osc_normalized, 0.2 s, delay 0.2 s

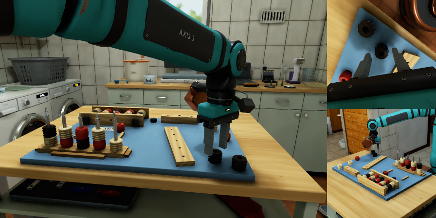R 468 -328 941, 0 0 -100, -67 74 0, 50. Camera -37 -218 1180, 96 6 -26, 6 -100 0

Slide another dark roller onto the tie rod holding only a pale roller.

[0.000, 0.000, 0.000, 0.000, 0.000, 0.000, 0.08]
